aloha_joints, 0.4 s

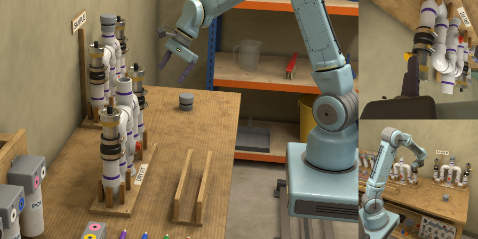R joints 34 20 21 106 23 41 66, 590 -77 268, 49 32 -81, -81 51 -29, 72. Torso joints 445. Base. Camera 317 1651 903, 11 -90 -42, -99 -14 3
[0.591, 0.352, 0.364, 1.844, 0.405, 0.723, 1.155, 0.99, 0.445, 0.000, 0.000, 0.000]

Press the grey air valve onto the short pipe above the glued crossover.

[0.565, 0.451, 0.238, 1.754, 0.113, 0.789, 1.051, 1.00, 0.445, 0.000, 0.000, 0.000]
